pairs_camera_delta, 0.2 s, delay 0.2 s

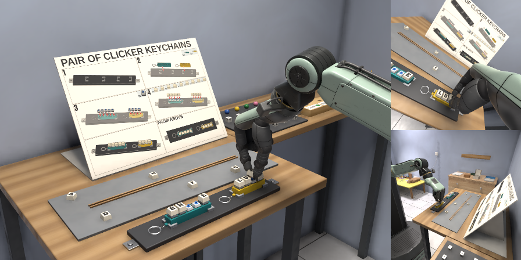R 124 77 926, 2 93 35, -55 -29 79, 1, tips 19 41 149, 22 70 151, 8 53 80, -14 50 71. Base. Camera 486, 0 -93 -38

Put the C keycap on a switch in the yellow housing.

position x=+0 y=+1 z=+1 rotation rx=+0.1 ry=+2.0 rz=+0.1 grip=-1 thumb thumb_x=+0 thumb_y=+8 thumb_z=-2 index index_x=+1 index_y=-7 index_z=-2 middle middle_x=+0 middle_y=+0 middle_z=+1 ring ring_x=+0 ring_y=+0 ring_z=+0 | base forward=+0 left=+0 turn_left=+0.0
